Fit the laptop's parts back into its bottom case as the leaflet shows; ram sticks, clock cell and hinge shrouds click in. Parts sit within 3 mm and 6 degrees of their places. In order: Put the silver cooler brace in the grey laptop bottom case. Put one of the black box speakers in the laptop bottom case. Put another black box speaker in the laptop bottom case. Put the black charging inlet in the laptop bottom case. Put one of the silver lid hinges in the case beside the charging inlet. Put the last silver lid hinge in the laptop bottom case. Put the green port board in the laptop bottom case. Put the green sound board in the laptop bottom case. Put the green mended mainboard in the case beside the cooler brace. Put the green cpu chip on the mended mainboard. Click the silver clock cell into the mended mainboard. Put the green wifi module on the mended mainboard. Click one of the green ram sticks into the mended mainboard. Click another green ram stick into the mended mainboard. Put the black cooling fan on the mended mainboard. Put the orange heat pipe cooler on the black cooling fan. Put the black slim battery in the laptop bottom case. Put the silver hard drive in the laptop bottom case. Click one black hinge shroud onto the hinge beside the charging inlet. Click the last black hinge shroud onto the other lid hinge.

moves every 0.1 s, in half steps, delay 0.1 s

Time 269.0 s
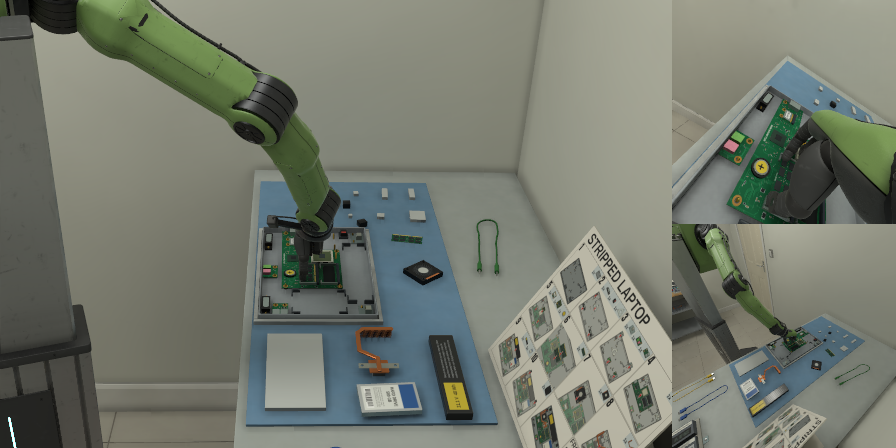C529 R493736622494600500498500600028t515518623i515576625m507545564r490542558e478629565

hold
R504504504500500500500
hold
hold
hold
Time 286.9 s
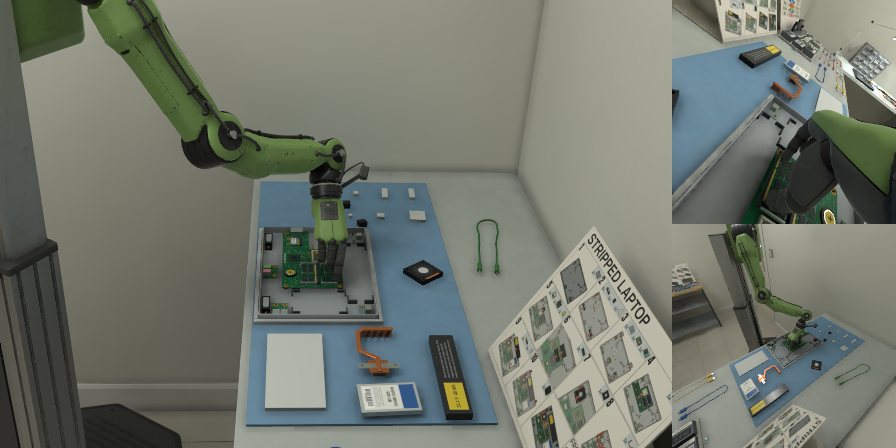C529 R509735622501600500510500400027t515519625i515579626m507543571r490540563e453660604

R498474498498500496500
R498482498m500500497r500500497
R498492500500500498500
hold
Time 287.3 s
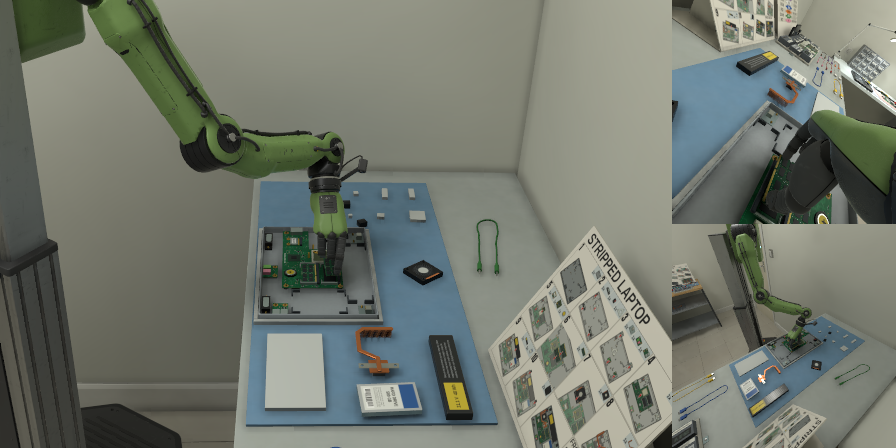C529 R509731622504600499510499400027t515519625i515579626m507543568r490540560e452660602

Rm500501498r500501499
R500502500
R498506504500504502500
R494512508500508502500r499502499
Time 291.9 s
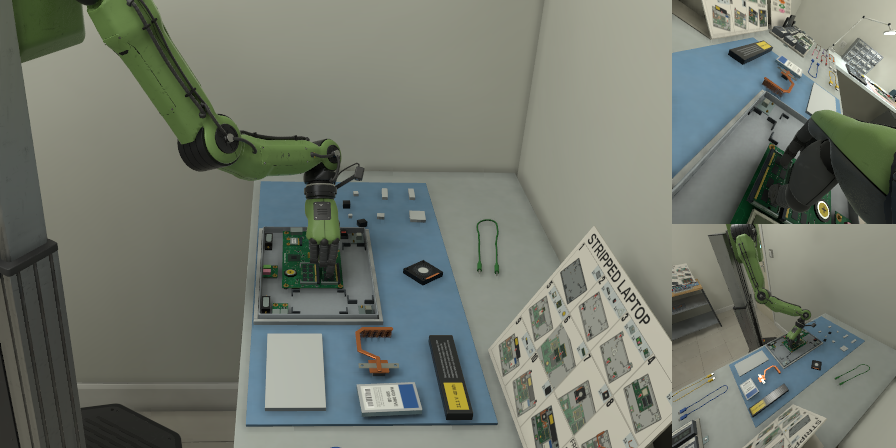C529 R506736623502600499505499400015t515526624i515569625m506543574r490540566e451661605

R498520500t500499501
R498522500502500504500
hold
Rt501498501i500499500
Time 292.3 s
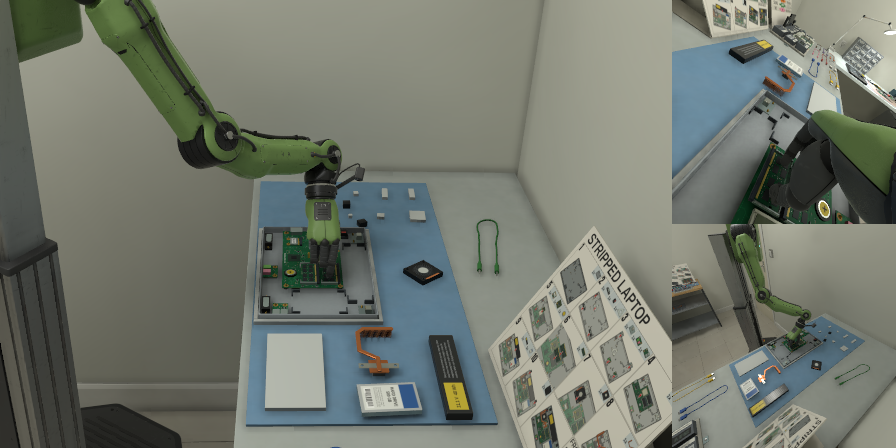C529 R506736623502600499505499400015t514527624i515569626m506543574r490540566e452661605

hold
Rt501497501
R498516498500500502500t501493501i500501500
R500506498500500500500t501492501
R500492500500498498500t501492501i500502500
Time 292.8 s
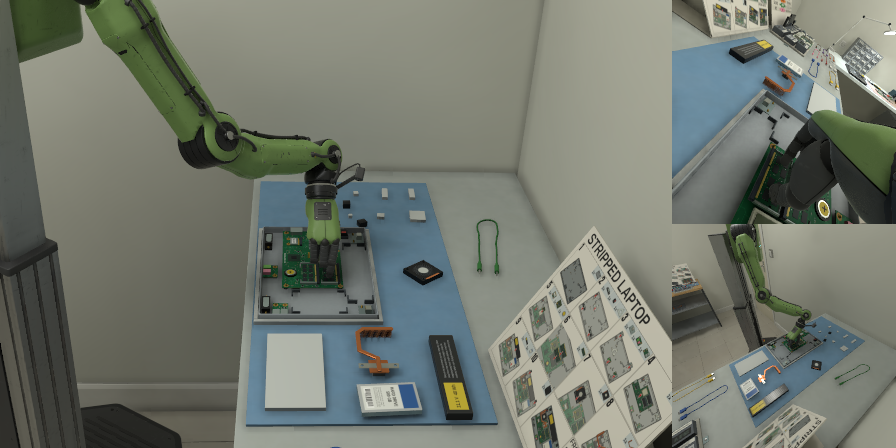C529 R506736623502600499505499400015t515526624i515569625m506543574r490540566e452661606

R498478500498498496500t501491501i500503500
R496474500498500496500t500498500
Rt500502499i500501500
hold
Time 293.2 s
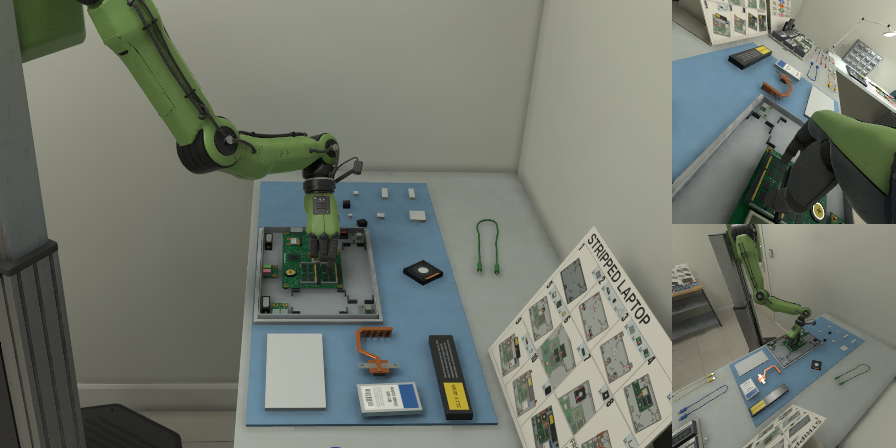C529 R505732623504600499505499400023t516520625i515572625m506543574r490540566e450661602

Rt499502500i500499500
Rt499501500
hold
B501500500
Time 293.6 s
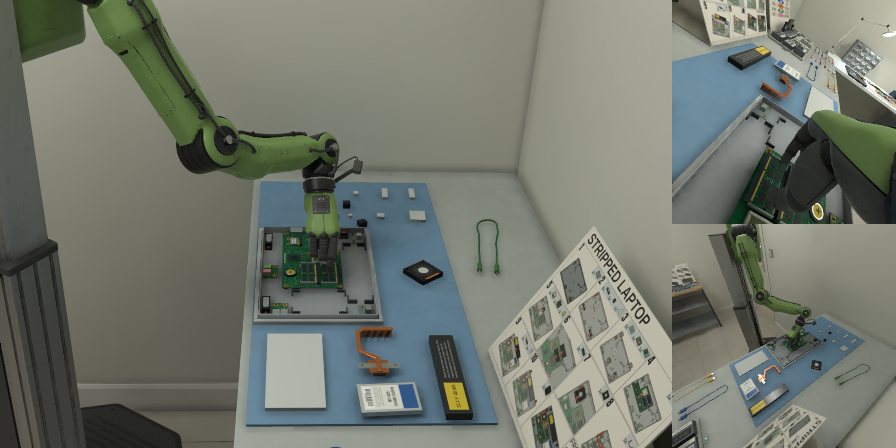C529 R506732623504600499505498400020t515522624i515571625m506543574r490540566e450661602

B509500500
B524500500
R502502504 B539500500
B549500500
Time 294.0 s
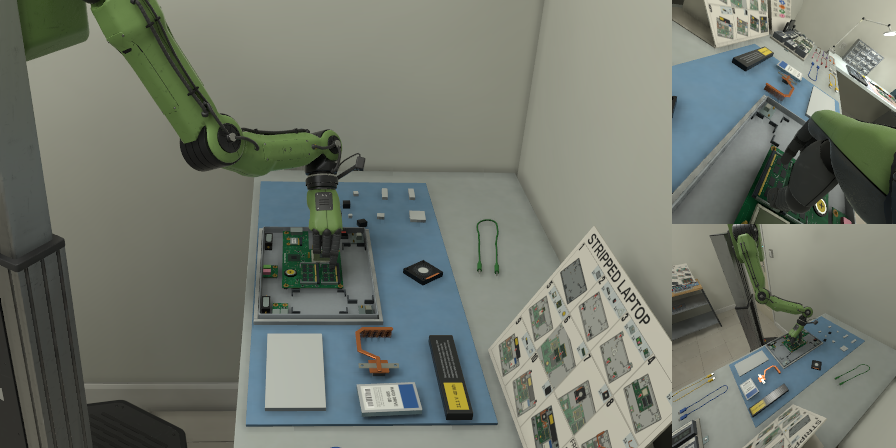C529 R510732630504600499505499400020t515522624i515571625m506543574r490540566e455661610

B552500500
B548500499
B536500499
B520500500
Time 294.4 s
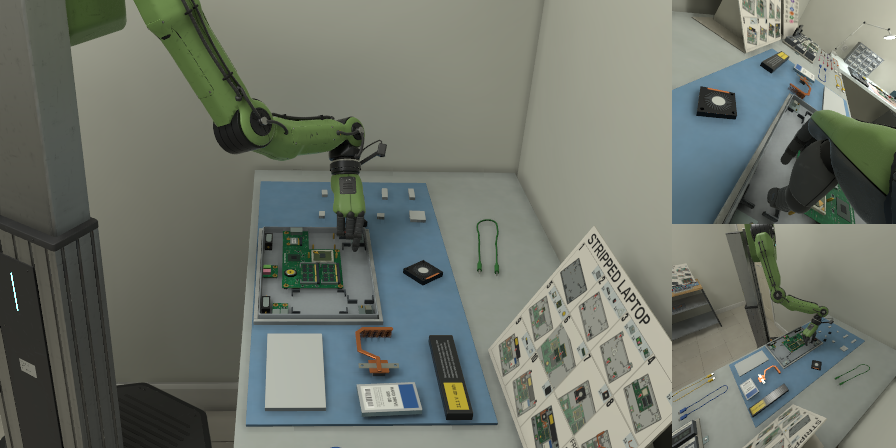C529 R520733647504600498505498400020t515522624i515571625m506543574r490540566e464661623

hold
hold
hold
hold
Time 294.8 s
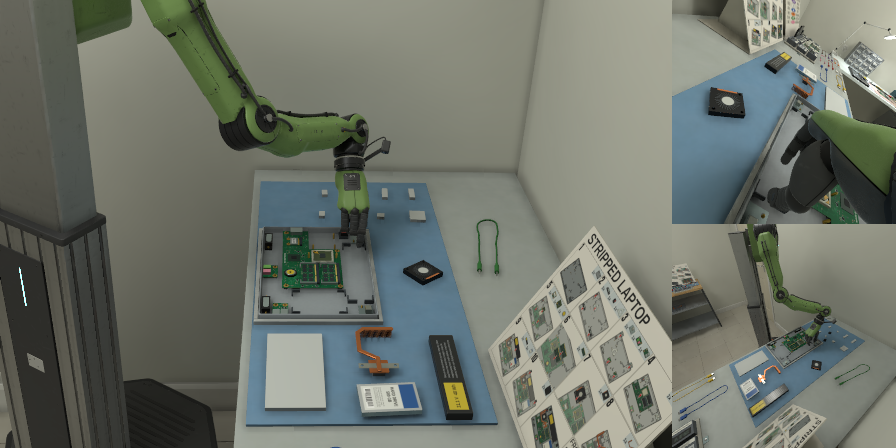C529 R521732648504600499505498400020t515522624i515571625m506543574r490540566e466661628

hold
R522496497500492500500t500495500i500505500
R545490488502484498500t500494500i500506500
R571486479502474498500
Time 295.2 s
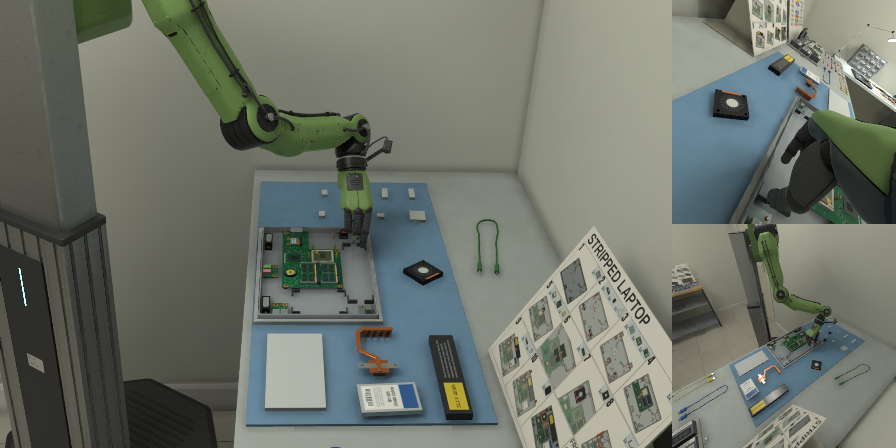C529 R526731648505600500511499401026t515518624i515575625m506543574r490540566e468660627

R587486476502466498500
R598488467500456498500i500501500
R598496457498450500500
R581504448496450502500
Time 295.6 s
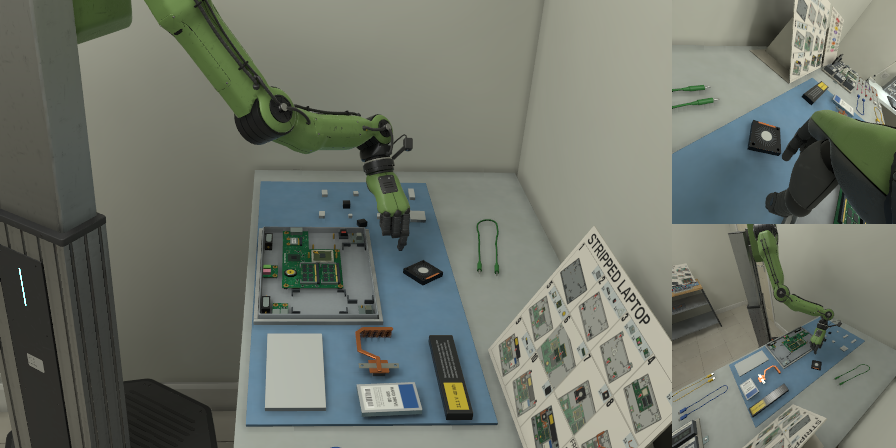C529 R545730641504600501540499408029t515516624i515577625m506543574r490540566e476655624

R559510443492456504500
R536512450492466504500
R522508463494476502500
R509504478496486500500
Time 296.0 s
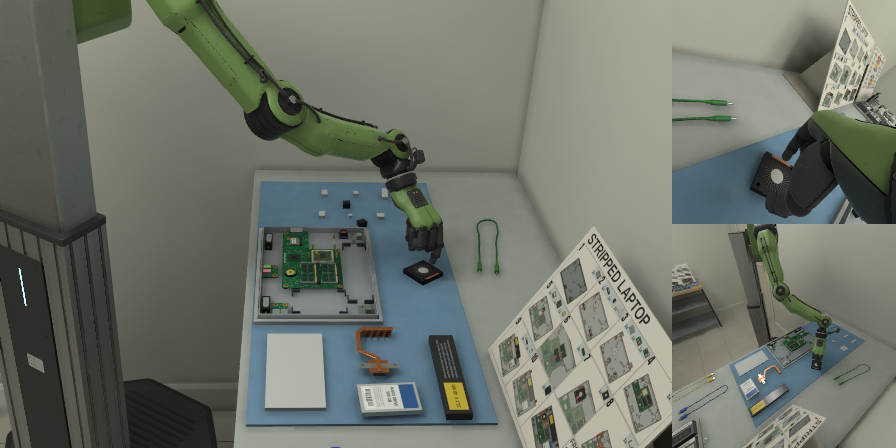C529 R555732631502600497562497422029t515516624i515577625m506543574r490540566e479652621

R502500490
R500498498
R500498500500500500500
hold
R500500500
R500502498
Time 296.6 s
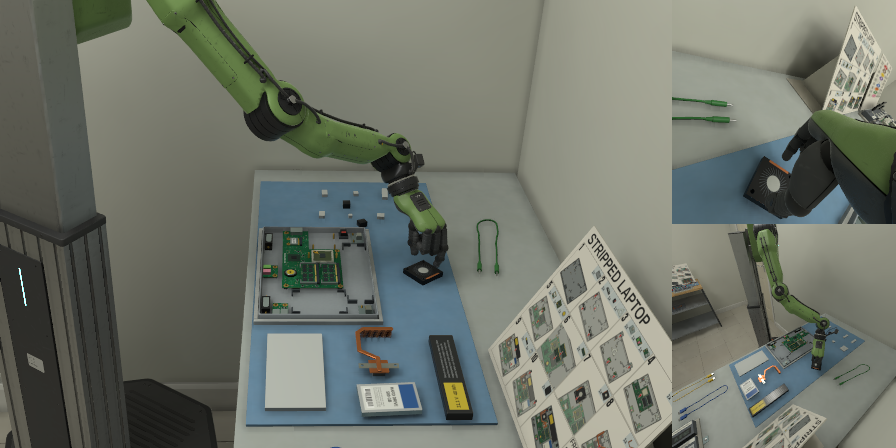C529 R555732630502600496564496423029t515516624i515577625m506543574r490540566e479651620

R500514498502500502500
R502524496504500504500
R502528498504500502500
R500522498504500500500
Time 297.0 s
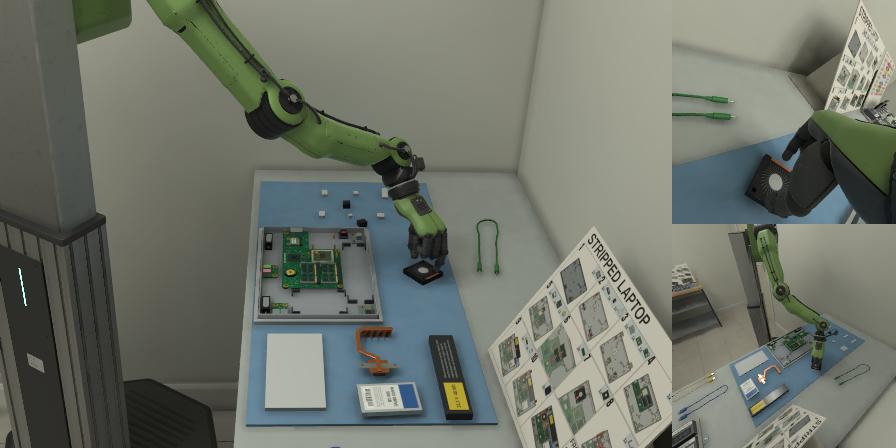C529 R556735629500600498564498423029t515516624i515577625m506543574r490540566e480651624

R498514500
hold
R498504500500500500500
Rt501500500
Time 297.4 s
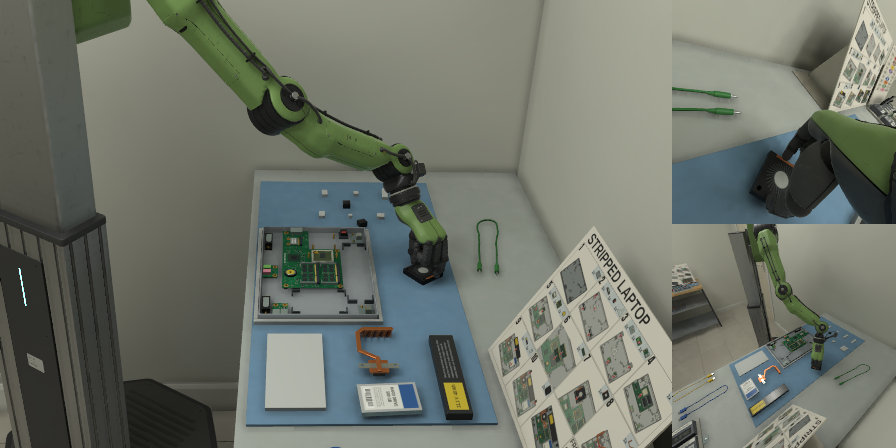C529 R556737629500600500564500423029t514516624i515578625m506543574r490540566e480651625

Rt501504500i500496500
Rt501505500i500499500
hold
hold
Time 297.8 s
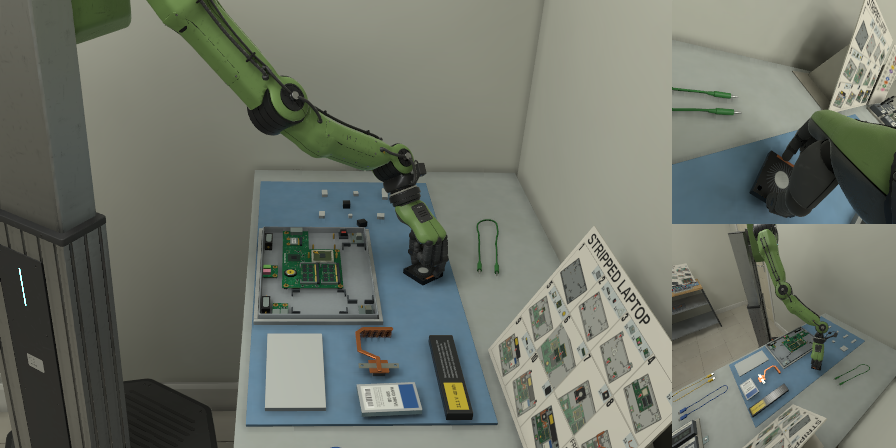C529 R556737630500600500564500423028t514518624i515578625m506543574r490540566e480651625

Rt501504500
Rt501504500
Rt501502500i500497500
Rt502506499i501492499m500500498r500500498
Rt502511498i502488498m500500497r500500497
Rt502512498i502488498m500500497r500500497
R498502496m500500497r500500497
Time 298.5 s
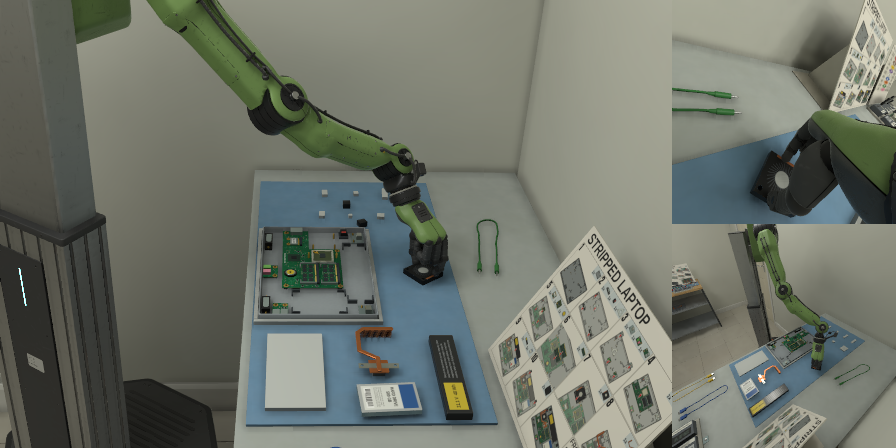C529 R556737630500600500564500423025t514519624i515575625m506543572r490540564e480651625

R498498498m500500497r500500497
R498492498496500502500m500500497r500500497
R500480498494500502500m500500497r500500497
R500470500494502500500
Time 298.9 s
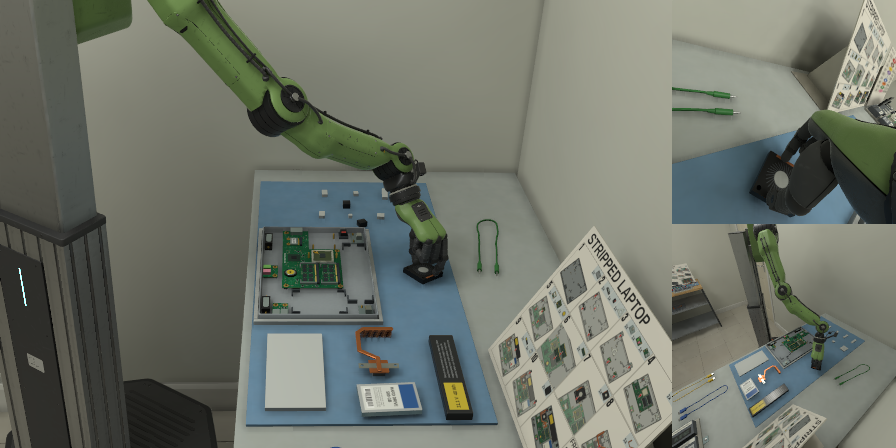C529 R556736629499600498564499423024t515520624i516575625m506543568r490540560e480651624

R498466502494502500500m500500497r500501497
R498468500494500500500
R500480500496500500500m500500497
R500492500m500501498r500501499
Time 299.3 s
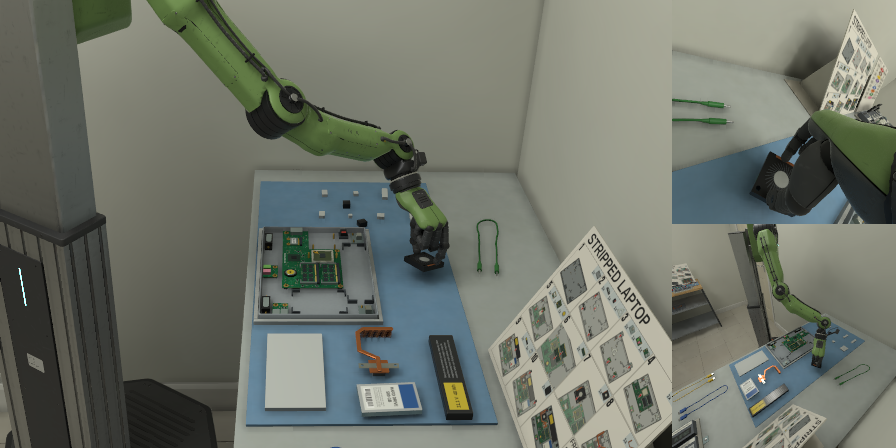C529 R556729629500600493563495423024t515520624i516575625m506543565r490541557e479651620

hold
hold
R502498492500490494500
R503494484501480488500
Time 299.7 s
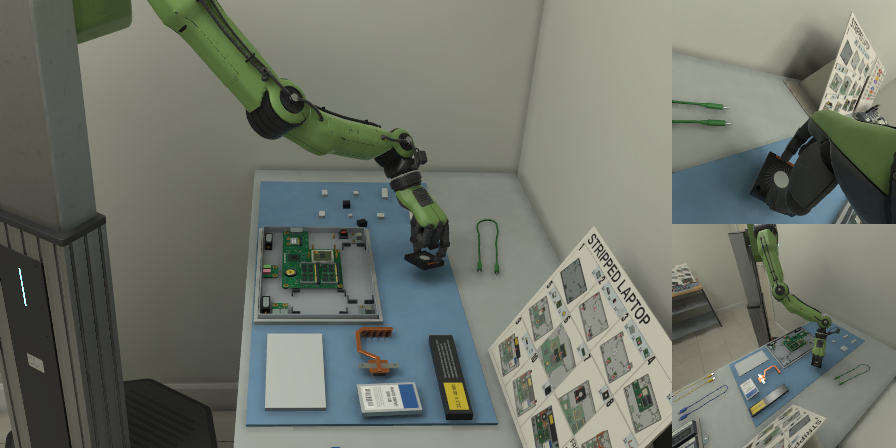C529 R556729629500600493564495423025t515520624i516575625m506544563r490542556e480651620

R499490478503468484500
R493488476505462482500
R485492473507456484500
R483492473507454488500
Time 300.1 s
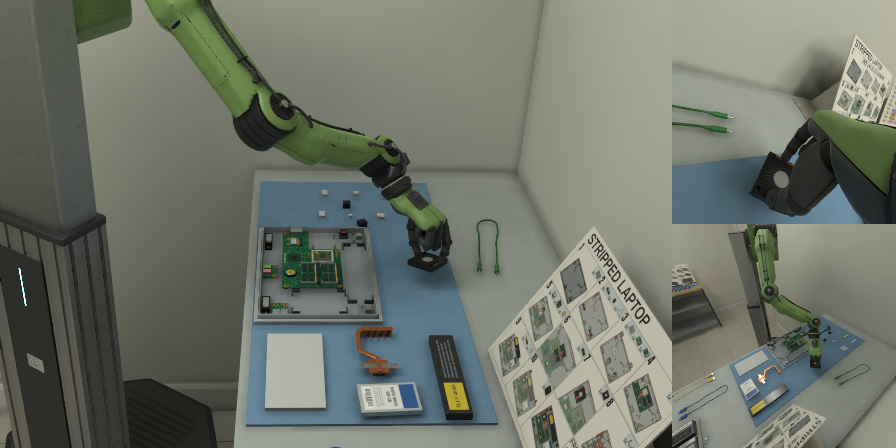C529 R555727624514599498581487443025t515520624i516575625m506544563r490542556e474648600

R479494473504452494500
R475496473504452498500
R471498471504452502500
R469498470502452506500
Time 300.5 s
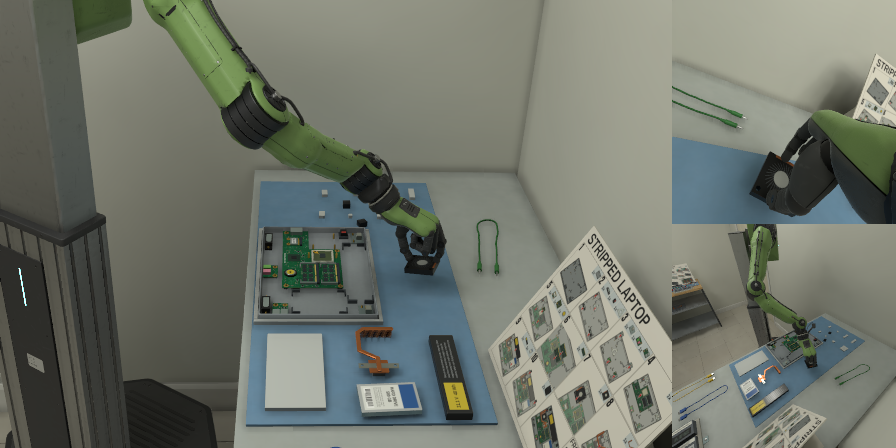C529 R551726618515599507596487475025t515520624i516575625m506544563r490542556e472637585

R468498468500454508500
R466500466500454510500
R462502464499454512500
R458502460499454514500
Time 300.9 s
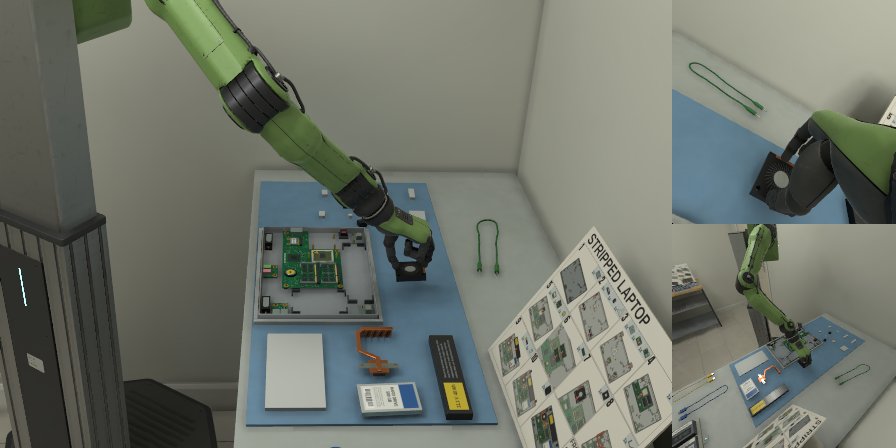C529 R543726611505599510599494509025t515520624i516575625m506544563r490542556e474627577

R454502456499454514500
R448504449499454514500
R441506443501454514500
R433504437503456514500
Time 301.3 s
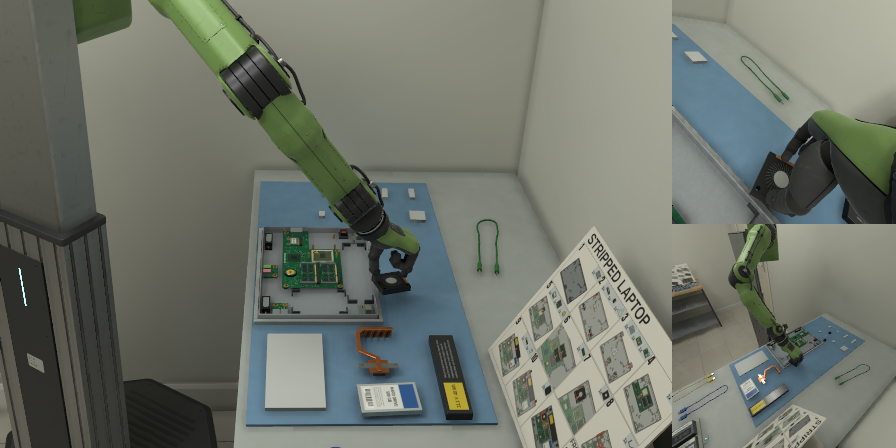C529 R534727602494599509593502538025t515520624i516575625m506544563r490542556e474621574

R427502432505460512500
R427500432508464508500
R439498443508472506500
R454496460506482504500
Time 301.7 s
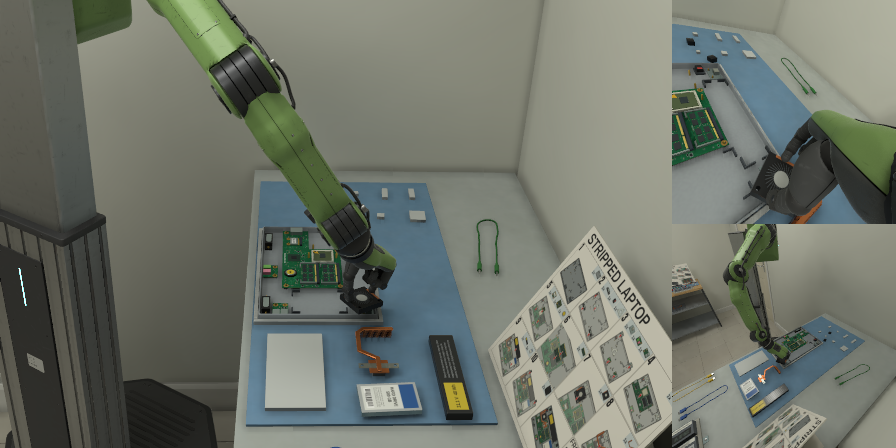C529 R518727587484598510577506564025t515520624i516575625m506544563r490542556e469620569

R475496479504490502500
hold
hold
hold
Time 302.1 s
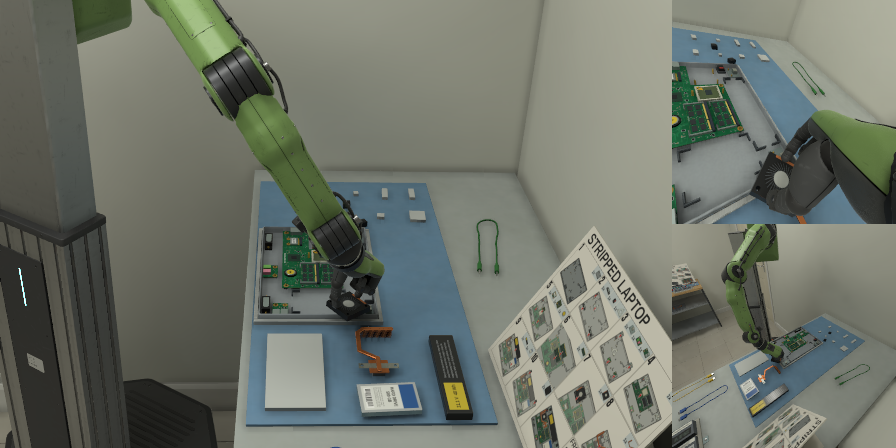C529 R515727584482598511574506567025t515520624i516575625m506544563r490542556e468620568

hold
B498500505
B493500514
B488500526
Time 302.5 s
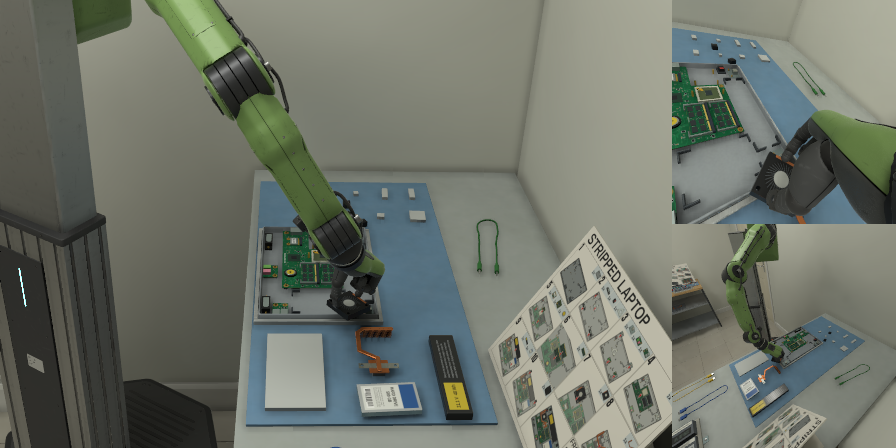C529 R515727585482598511573506568025t515520624i516575625m506544563r490542556e468620569

B483499537
R498498502 B479499546
B475499554
B472498562
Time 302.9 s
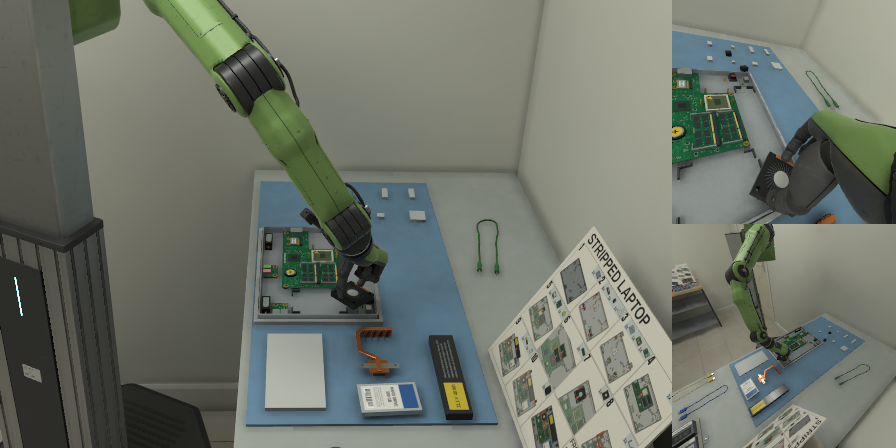C529 R517727596481598508563506577025t515520624i516575625m506544563r490542556e473620573

R500500500 B469498570
B466498574
R500500500 B464497577
B463497581
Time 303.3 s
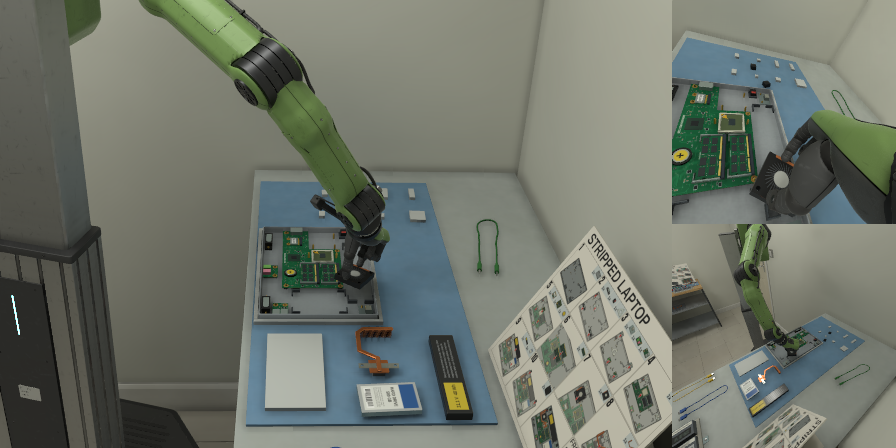C529 R518727614479598504545506589025t515520624i516575625m506544563r490542556e479620583

B463497581
B462497580
B463497580
B465497577
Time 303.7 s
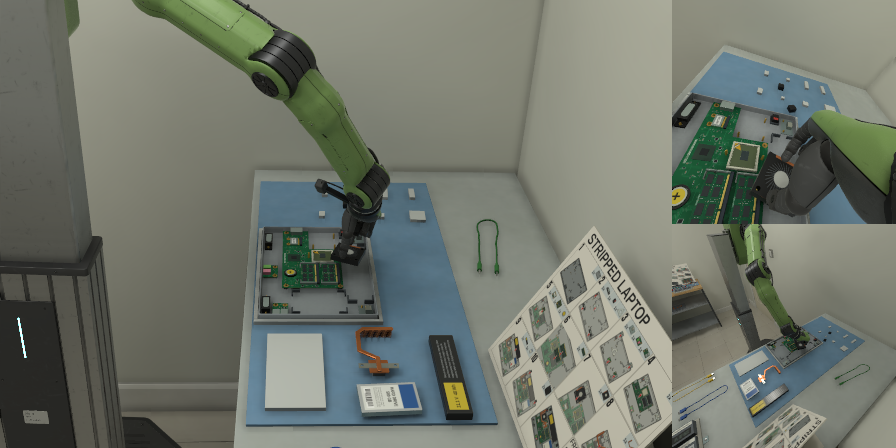C529 R514727634479598499523506597025t515520624i516575625m506544563r490542556e484620594

B467497572
B469498566
B472498559
B476498552
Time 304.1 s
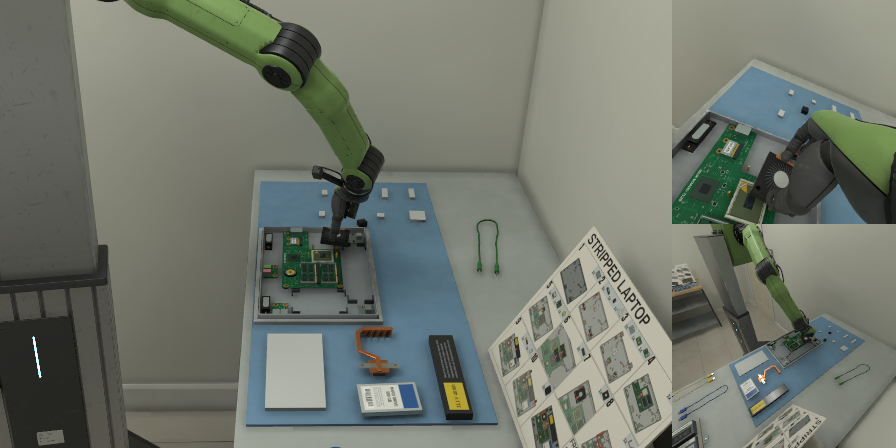C529 R507727649480598495503506600025t515520624i516575625m506544563r490542556e485620604

B480499543
R500500500 B485499532
B490499523
B495499513
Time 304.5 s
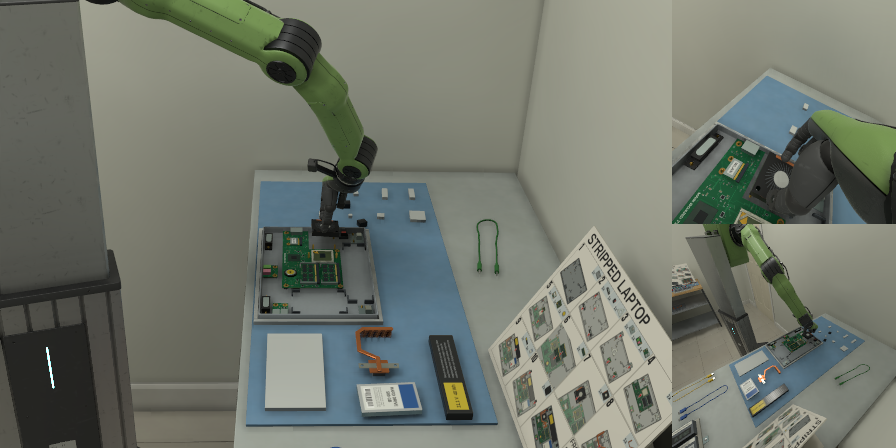C529 R503727655480598493493506600025t515520624i516575625m506544563r490542556e486620608

R500500498
hold
hold
hold
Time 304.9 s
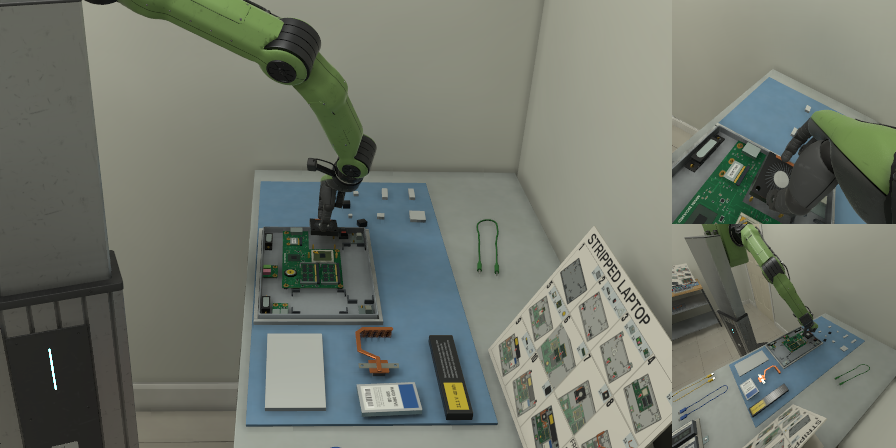C529 R502727656480598493492506600025t515520624i516575625m506544563r490542556e485620609

R500500500 B500500500
R500504500
R500506500
hold
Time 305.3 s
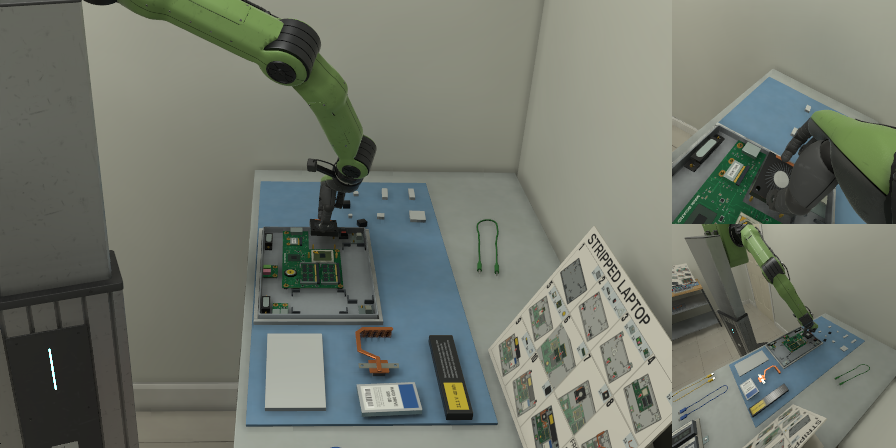C529 R502728656480598493492506600025t515520624i516575625m506544563r490542556e485621609

hold
R500508498502502498500
R500518496504502496500
R498524496506502494500
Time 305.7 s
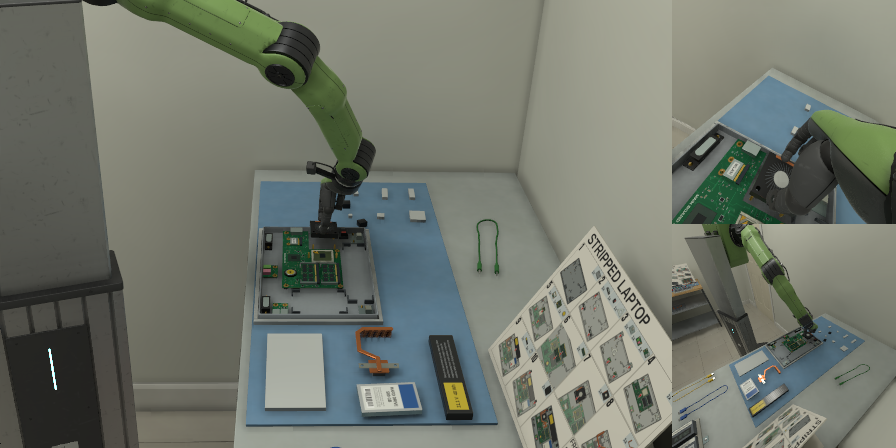C529 R502729655481598494493505600025t515520624i516575625m506544563r490542556e485621609

R498526496506502494500
R498526498506502494500
R498522498504502494500
R498516500504500494500
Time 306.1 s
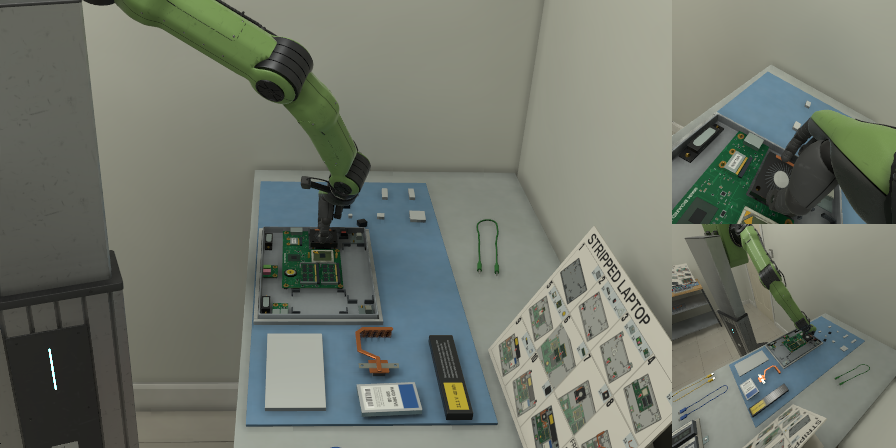C529 R502734655485599499495500600025t515520624i516575625m506544563r490542556e482627606

R498512500502500496500
hold
hold
R500502500
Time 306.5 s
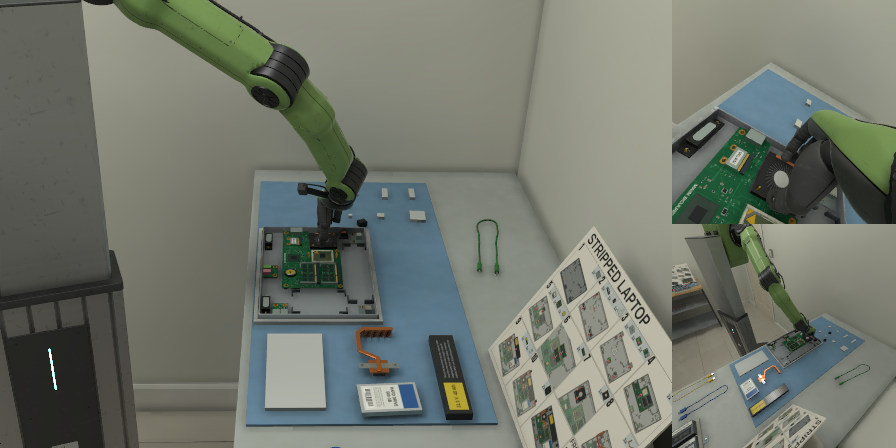C529 R502736655488599500495499600025t515520624i516575625m506545563r490542556e480630605

hold
Rm500501499r500501499
Rt500507499i500493499m500500502r500500502
Rt500501500i499498500m500500506r500499505
R500496500500500502500t500497500i499502500m500499510r500496507
R502488500500498506500t500496500m500499508r500498507
R504480500500498508500i500503500m500500505r500499505
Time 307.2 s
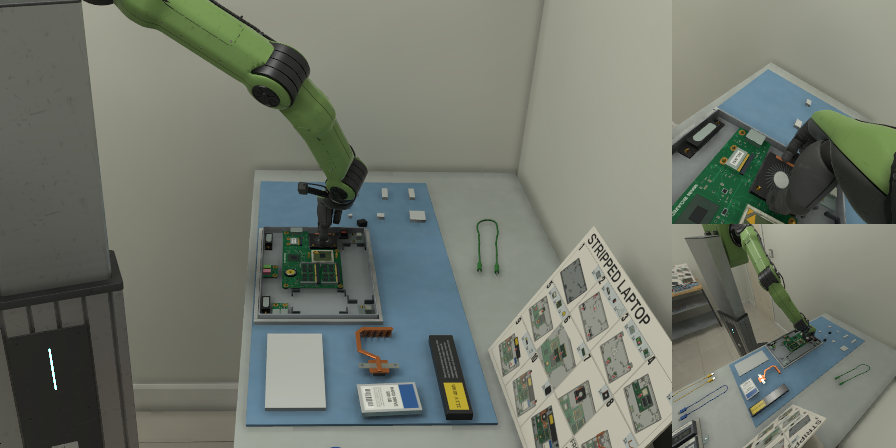C529 R502735655486599500495499600027t515518624i515576625m506544572r490539563e481629606

R506476500498498508500i500501500m500500502r500501503
R504484500498498506500
R500494500
hold
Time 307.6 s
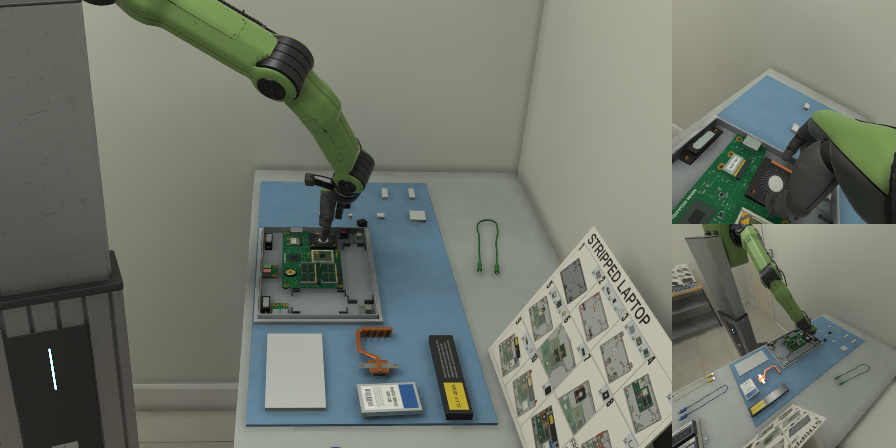C529 R503732655482598499494500600029t515516624i515577625m506544574r490540566e482626607

hold
B501500497
B502500489
B505500478
B508500465
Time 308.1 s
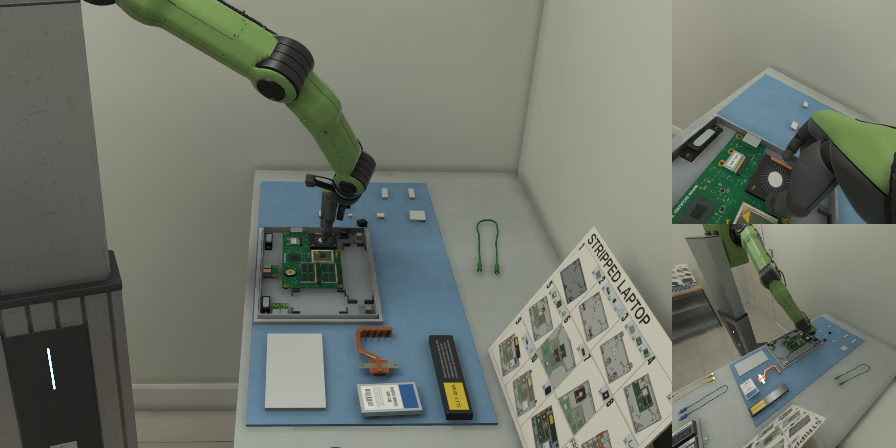C529 R504732653482598499496500600029t515516624i515577625m506544574r490540566e482627606

R502500498 B510500455
B512499445
B514499436
R500500498 B516499430
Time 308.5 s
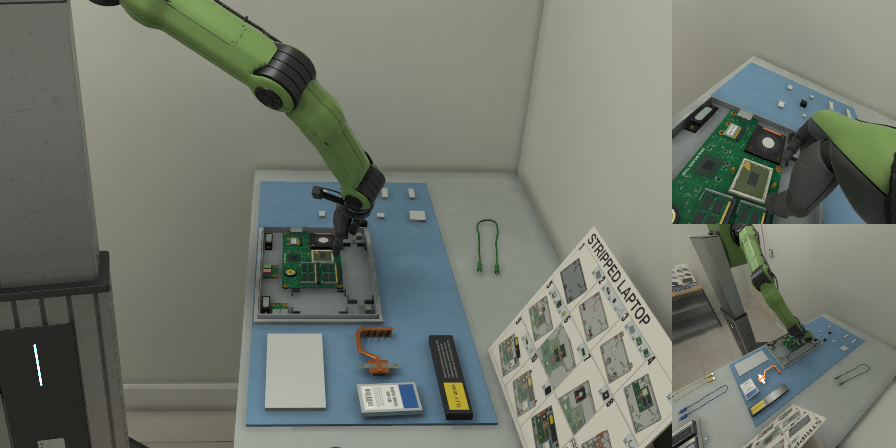C529 R511732638482598502510500599029t515516624i515577625m506544574r490540566e483627595

B517499426
B518499422
B518499420
B518499420
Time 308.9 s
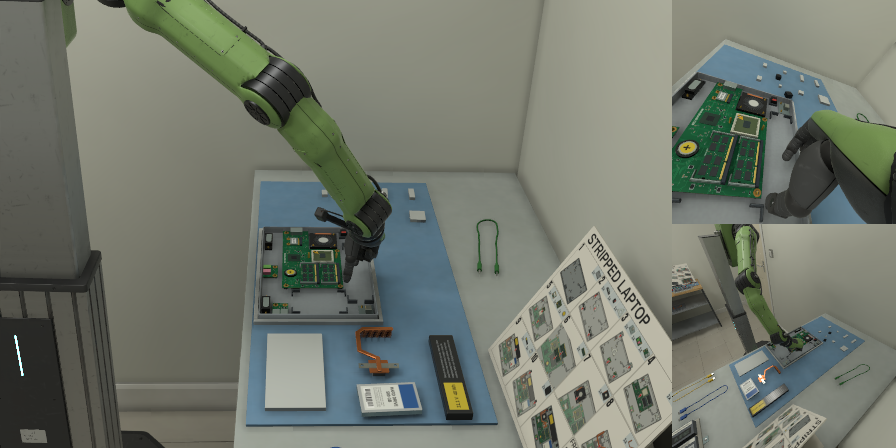C529 R518732613483598506532500595029t515516624i515577625m506544574r490540566e481626578

B518499422
B517499426
B515499432
B513499441
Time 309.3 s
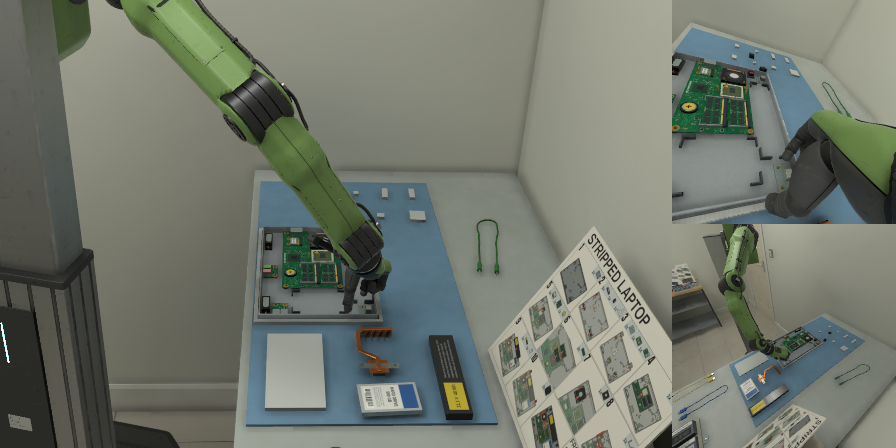C529 R519732584485598510554500584029t515516624i515577625m506544574r490540566e474627558

B511499450
B509499460
R500500502 B506500472
B504500484
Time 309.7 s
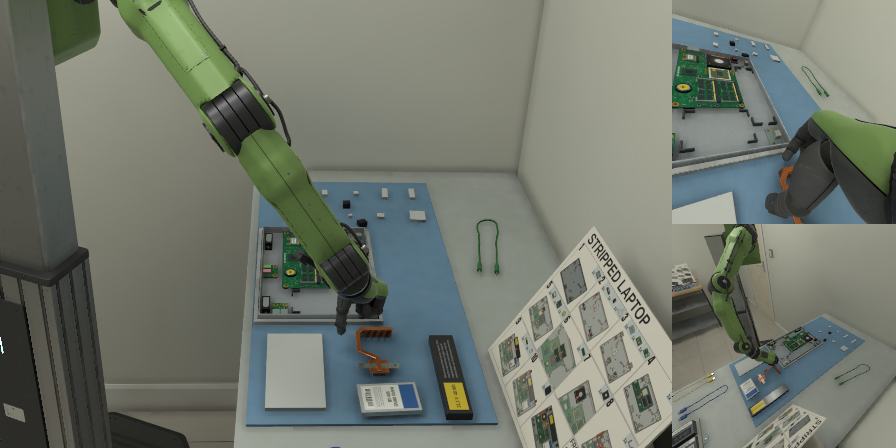C529 R517732571486598512564500577029t515516624i515577625m506544574r490540566e469627551

R500500504
hold
hold
hold
